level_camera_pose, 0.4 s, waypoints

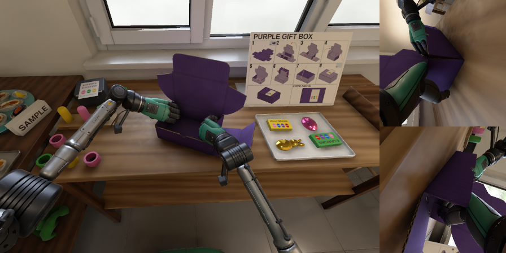R 100 467 402, 40 47 78, -91 9 41, 0, tips 19 43 122, 21 56 125, 5 52 126, -13 49 121, -28 50 109. L -80 480 472, 32 76 56, -91 7 41, 26, tips 15 -26 125, 21 -67 125, 4 -67 126, -13 -68 121, -27 -70 109. Base. Head -3 40. Camera 503, 1 75 66, 100 -1 0
R525617351540547578409509541000t500500500i500500500m500500500r500500500l500500500 L480620368532576556409507541026t500500500i500500500m500500500r500500500l500500500 B500500500 E500500

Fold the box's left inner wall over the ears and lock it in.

R525619351542542580410509542000t502533480i499481491m500488493r501495497 L480619368533573559410507543032t500503500i500497501m500497500r500497500l500498500
